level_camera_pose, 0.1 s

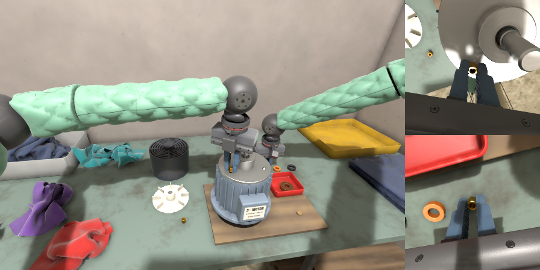R 267 550 659, 0 100 0, -99 0 -12, 12. L 81 357 436, 0 100 0, 89 0 -46, 12. Camera 568, 0 50 86, 100 0 0
R567638415500600500401500488012 L520589359500600500589500454012

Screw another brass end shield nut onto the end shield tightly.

R567638415500600500401500488000 L520590359500600500587500450000
